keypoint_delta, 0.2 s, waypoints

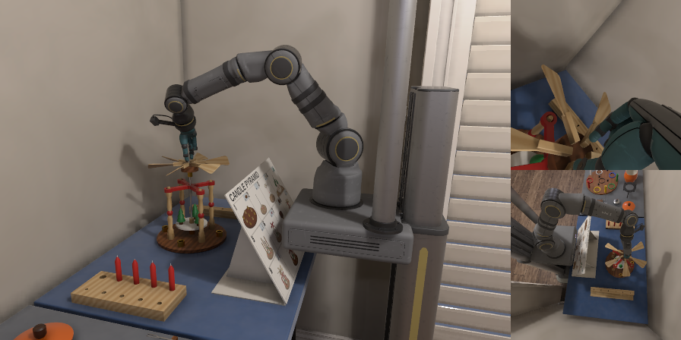R -210 257 1172, 0 100 -1, 20 1 98, 15, tips 13 20 105, 13 59 106, 5 37 62. Base. Camera 537, 0 25 97, 100 0 0

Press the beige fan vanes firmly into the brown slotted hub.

R500494500502499504500499495t500500500i500500499m500500500 B500500500
